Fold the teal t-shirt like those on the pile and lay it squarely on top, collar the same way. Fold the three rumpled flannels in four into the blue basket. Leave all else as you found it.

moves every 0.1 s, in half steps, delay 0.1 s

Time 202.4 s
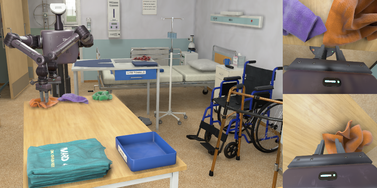C516 R328663773500600500414500552036e269557803 L331663824500600501406500465036e387547844

hold
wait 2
L502498501
R503498502 L503498500
hold
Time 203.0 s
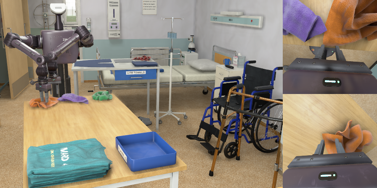C516 R328663773500600500414500552036e269557803 L331663824500600500406500465036e387547844

hold
hold
R500504503 L502506504e505514497
R502512501 L503514502e509522495
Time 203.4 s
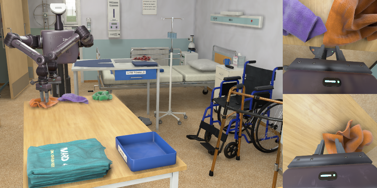C516 R328663773500600500414500552036e269557803 L331663824500600500406500465036e387547844

R503520502 L504522501e506534492
R504526501 L504528501500502500500e503532492
R504530501 L503530502e499526494
R502528501 L500528503e502532494
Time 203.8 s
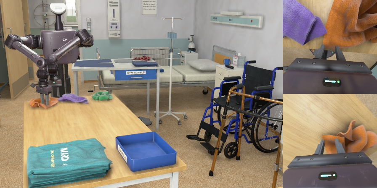C516 R328668773500600500414500552036e271560803 L332668824500600501406500465036e389553842

R500522503 L500524503e502534494
R500518503 L502518504e508528496
R500510503 L503510502
R502508504 L502504501
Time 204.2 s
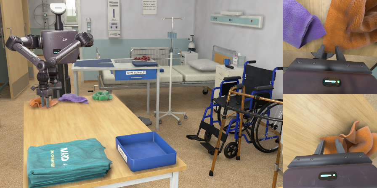C516 R328672773500600500414500552036e272562802 L331673824500600500406500466037e389559841

hold
hold
R499508504498498499490 L502504501500500500490
R498508506500498497490 L499504502500500500490
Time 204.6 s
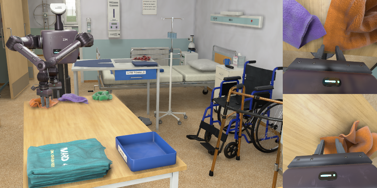C516 R328672773499600500414499551036e273563802 L331673824500600500406500466036e389560841

R496508505500500497490 L499502502500500500490
R495508506 L499504502500500500490
R498508506498500499490 L499502502500500500490
R499508504500500500490 L499502502500500500490
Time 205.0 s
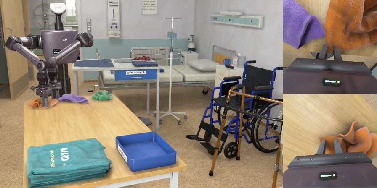C516 R327672774500600500414500551020e272563802 L331673824499600500406499466018e389560841

R499508504500500500491 L497504500500500500491
R499508504498500499492 L497502500500500500493
R500508503500500497495
R500508503
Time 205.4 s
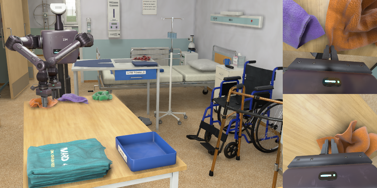C516 R327672774499600500414499551002e272562802 L330673823500600500406500466005e388560841

hold
hold
L500502503500500500490
hold
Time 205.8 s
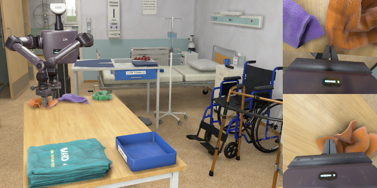C516 R327672774500600500414500551001e271563802 L330673823500600500406500466004e388560841

hold
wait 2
R502502501498500499528
R502496501
R500488503
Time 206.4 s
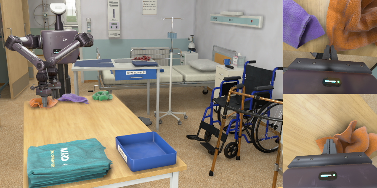C516 R327672774500600500414500551001e271562802 L330673823500600500406500466004e388560841

R500480503
R504480501500492500500
R510484500500484500500
R517492498500480500500
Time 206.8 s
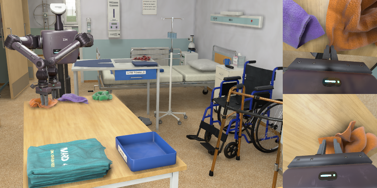C516 R327669774500600500412500547029e270561803 L330673823500600500406500466004e388560841

R522496494500478500500
R519498495500482500500
R515498497500488500500
R508498499
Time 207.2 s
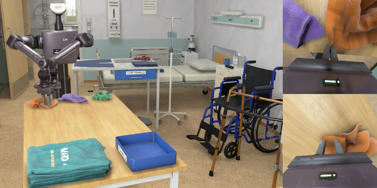C516 R331668772500600500406500534029e274560802 L330673823500600500406500466004e388560841

R504498501499498502500
hold
hold
R500498503498500499500
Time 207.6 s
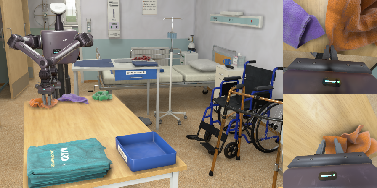C516 R332668772500600500405500533029e276560802 L330673823500600500406500466004e388560841

hold
hold
R500502503
R500506503
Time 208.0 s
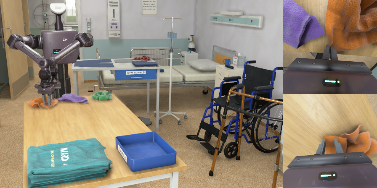C516 R332668772500600500405500533029e275560802 L330673823500600500406500466004e388560841

R500512503
R500514503
R500514503e504518498
R500514503e504522498
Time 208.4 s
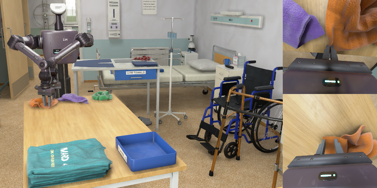C516 R332671772500600500405500532029e276561802 L330673823500600500406500466004e388560841

R499512502e501520498
R502508501
R502506501
hold
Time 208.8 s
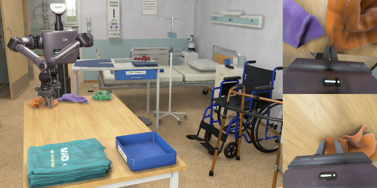C516 R332673772500600500405500533029e275564802 L330673823500600500406500466004e388560841

hold
R500504503502500501500
R500504503502500504500
hold
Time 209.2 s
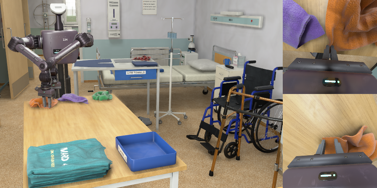C516 R332673772499600501405499533029e276564802 L330673823500600500406500466004e388560841

R500502503
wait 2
R498502503500500500490
R498502503500500500490
R498504503500500500490
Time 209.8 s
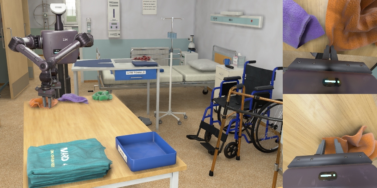C516 R332673772498600501405498533029e277564802 L330673823500600500406500466004e388560841

hold
R496502505498500499490
R496502505498500499490
R496502505500500500490
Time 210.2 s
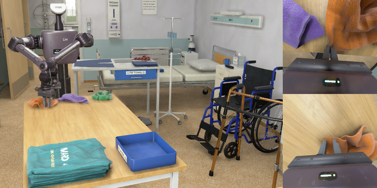C516 R332673772499600500405499533017e276564802 L330673823500600500406500466004e388560841

R498502503502500501495
R498502503500500503495
hold
hold
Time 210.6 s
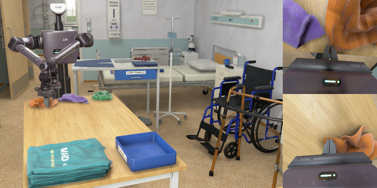C516 R331673772498600501405498533001e276564802 L330673823500600500406500466004e388560841

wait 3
R500502503500500500500
hold
hold
R498492503500500500539
R498482503
R500478503
R503478502500504503500
